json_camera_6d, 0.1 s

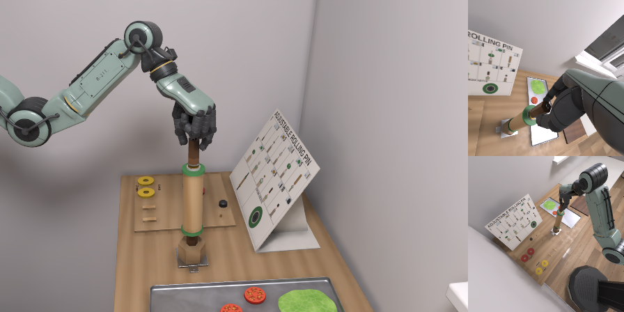R -95 -36 1121, -6 89 45, 90 25 -36, 19, tips 19 29 149, 20 80 150, 9 54 77, -13 51 69. Camera 1643, 6 -89 -46
{"arm": {"position": [-0.095, -0.036, 1.121], "rotation": [0.430, -0.387, 0.816, 0.901, 0.246, -0.358], "gripper": 0.019, "thumb": [0.019, 0.029, 0.149], "index": [0.020, 0.080, 0.150], "middle": [0.009, 0.054, 0.077], "ring": [-0.013, 0.051, 0.069]}}

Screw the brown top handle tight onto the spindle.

{"arm": {"position": [-0.094, -0.035, 1.122], "rotation": [0.053, -0.459, 0.887, 0.997, 0.076, -0.020], "gripper": 0.023, "thumb": [0.019, 0.028, 0.149], "index": [0.019, 0.084, 0.150], "middle": [0.008, 0.053, 0.085], "ring": [-0.013, 0.050, 0.076]}}
